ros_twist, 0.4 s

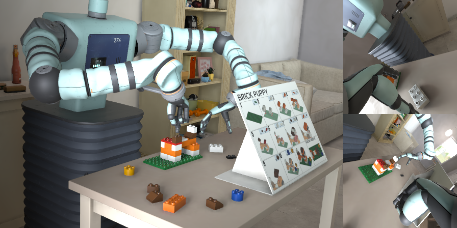R 501 -95 163, 1 -1 -100, -11 99 -1, 0, tips 18 37 67, 14 40 105, 5 37 62. L 398 266 76, -1 0 -100, 72 69 -1, 81, tips 13 11 103, 18 -89 104, 4 -90 105. Base. Camera 1219 -1027 467, -61 76 -22, 77 63 5

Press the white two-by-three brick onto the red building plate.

right_twist: {linear: {x: 0.000, y: 0.000, z: 0.000}, angular: {x: 0.00, y: 0.00, z: 0.00}}
right_gripper: {position: 0.000}
right_thumb: {thumb_x: 0.000, thumb_y: 0.000, thumb_z: 0.000}
right_index: {index_x: 0.000, index_y: 0.000, index_z: 0.000}
right_middle: {middle_x: 0.000, middle_y: 0.000, middle_z: 0.000}
left_twist: {linear: {x: 0.001, y: 0.005, z: -0.017}, angular: {x: -0.01, y: -0.01, z: -0.02}}
left_gripper: {position: 0.081}
left_thumb: {thumb_x: 0.000, thumb_y: 0.000, thumb_z: 0.000}
left_index: {index_x: 0.000, index_y: 0.000, index_z: 0.000}
left_middle: {middle_x: 0.000, middle_y: 0.000, middle_z: 0.000}
cmd_vel: {linear: {x: 0.000, y: 0.000}, angular: {z: 0.000}}
